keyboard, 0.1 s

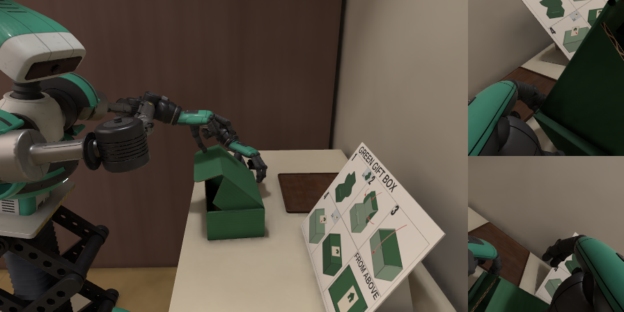R -58 399 1052, 48 88 2, 87 -48 5, 76, tips 15 1 125, 24 93 126, 6 92 126, -10 40 65, -22 40 59. L 45 565 1125, 13 92 -36, -86 28 42, 56, tips 15 -11 125, 24 -82 126, 7 -82 125, -10 -40 66, -21 -39 60. Base. Camera 626, -1 39 92, 100 1 0

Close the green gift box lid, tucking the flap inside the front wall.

R> a3 f2 s1 z4 little 1 -1 1 L> a3 r1 w1 q1
